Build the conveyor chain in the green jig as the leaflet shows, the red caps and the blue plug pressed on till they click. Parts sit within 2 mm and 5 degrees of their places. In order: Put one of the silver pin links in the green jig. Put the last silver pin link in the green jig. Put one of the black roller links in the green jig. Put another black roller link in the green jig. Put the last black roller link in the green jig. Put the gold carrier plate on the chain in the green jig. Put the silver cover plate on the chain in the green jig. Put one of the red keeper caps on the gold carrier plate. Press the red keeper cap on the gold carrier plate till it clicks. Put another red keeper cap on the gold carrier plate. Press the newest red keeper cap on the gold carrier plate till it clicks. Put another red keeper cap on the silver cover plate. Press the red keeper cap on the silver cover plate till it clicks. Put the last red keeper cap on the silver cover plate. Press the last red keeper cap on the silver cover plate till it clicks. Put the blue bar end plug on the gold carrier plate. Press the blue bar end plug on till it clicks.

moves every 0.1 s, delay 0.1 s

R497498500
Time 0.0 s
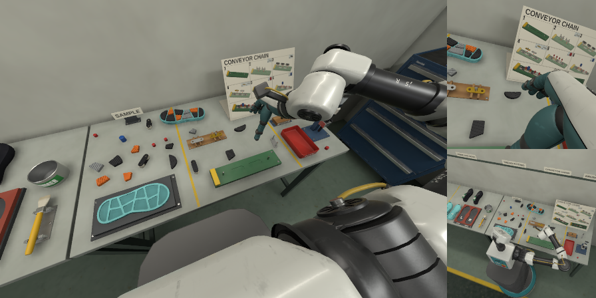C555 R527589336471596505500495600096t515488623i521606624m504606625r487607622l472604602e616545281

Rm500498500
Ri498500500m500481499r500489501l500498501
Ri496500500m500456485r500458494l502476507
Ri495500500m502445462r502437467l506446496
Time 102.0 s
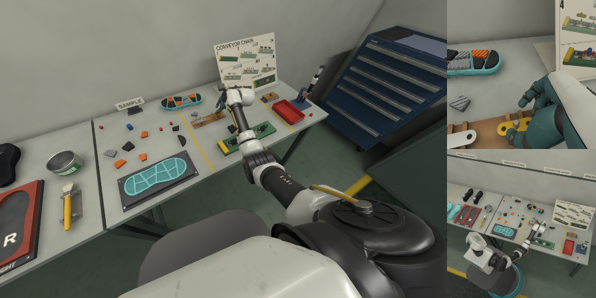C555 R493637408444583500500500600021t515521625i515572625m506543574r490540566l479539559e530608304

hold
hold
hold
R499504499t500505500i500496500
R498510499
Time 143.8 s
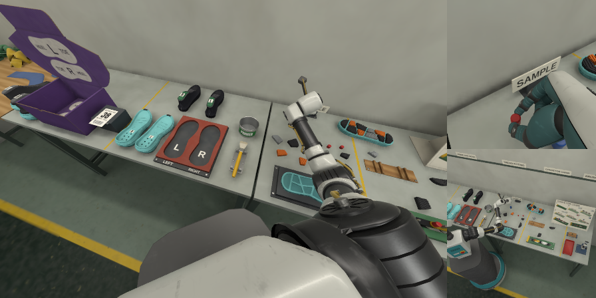C555 R598630403481582554594499535005t515530625i516556626m507545562r490542556l478541551e585607287

R499497498 B500501437
B500500430
B500501425
B501501423
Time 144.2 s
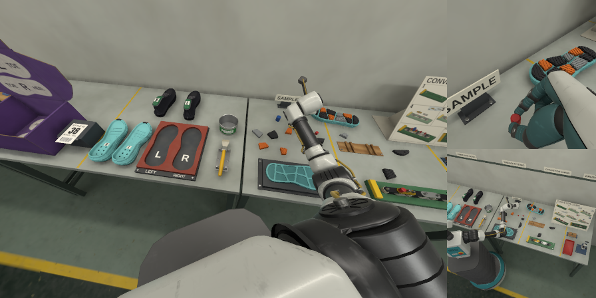C555 R598630403481582554594499535005t515530625i516556626m507545562r490542556l478541551e584607288

B501501421
B500501423
B500501426
B500501430
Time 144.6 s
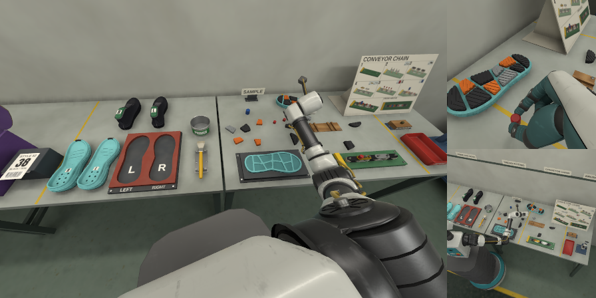C555 R598630403480582554594500535005t515530625i516556626m507545562r490542556l478541551e584607288

B500500440
B500500449
B500500460
B500501470
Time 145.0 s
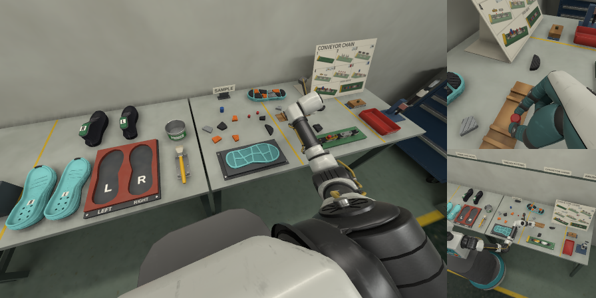C555 R598630403480582554594500535005t515530625i516556626m507545562r490542556l478541551e585607287

B500501483
hold
hold
hold
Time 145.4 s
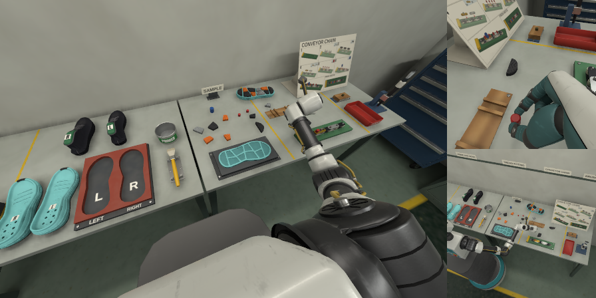C555 R598630403480582554594500535005t515530625i516556626m507545562r490542556l478541551e584607289

hold
hold
R505497492500506500500
R512496486500513500500
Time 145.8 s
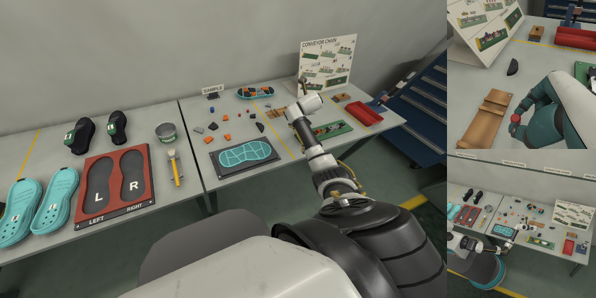C555 R598630403480582554594500535005t515530625i516556626m507545562r490542556l478541551e584607288

R520495479500520500500
R524495476500524500500
R525495474500526500500
R525495474500527500500
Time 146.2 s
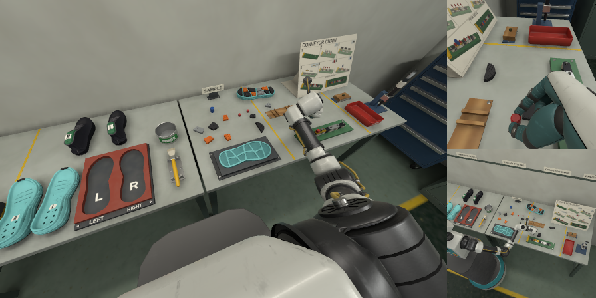C555 R606629397494582557599500511005t515530625i516556626m507545562r490542556l478541551e586607287

R526495473500528500500
R526495474500528500500
R526494474499528500500
R526495475499527500500
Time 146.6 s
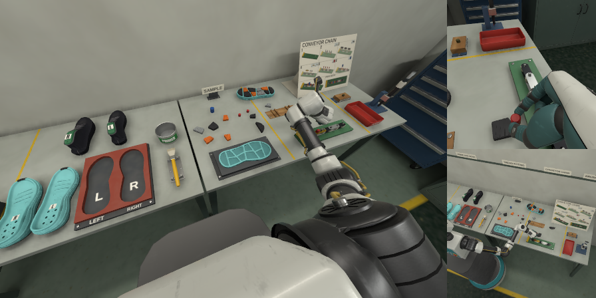C555 R618628385517582555595500469005t515531625i516556626m507545562r490542556l478541551e586606288

R525499475500527500500
R523505477500524500500
R515513484500516500500
R507518492499508500500
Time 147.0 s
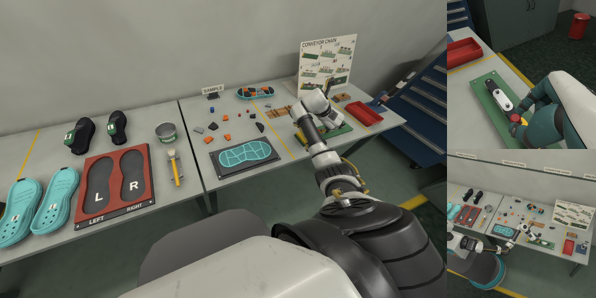C555 R629629376535582545579500439005t515531625i516556626m507545562r490542556l478541551e585604291

R501514497
R499505499
hold
hold
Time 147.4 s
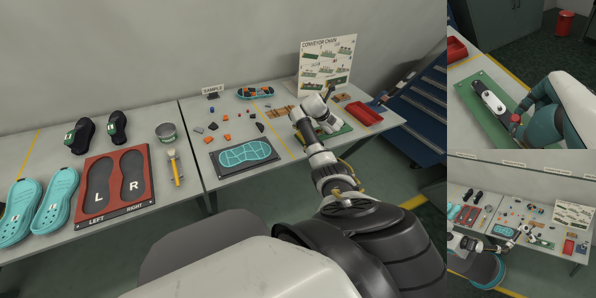C555 R630634375536583543577500436005t515530625i516556626m507545562r490542556l478541551e583605291

R499500499501500500500
R499503500502500500500
R499505500
R500505499
R500504498
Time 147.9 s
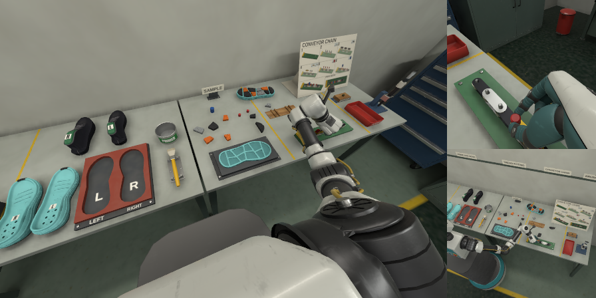C555 R630636375536582545577501436005t515530625i516556626m507545562r490542556l478541551e582606291

R499503498
R499501499
R499500499
R499499499
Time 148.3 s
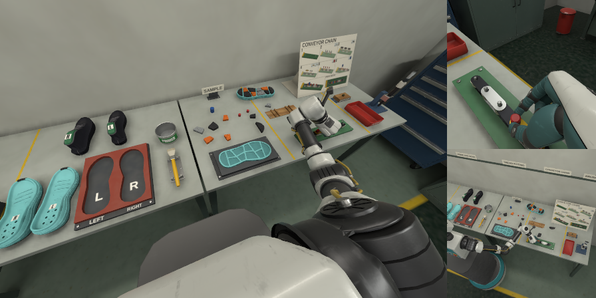C555 R630638375536582545577501436005t515530625i516556626m507545562r490542556l478541551e582607291

hold
hold
hold
Rt500506498i501494498
Rt500499500i500499500
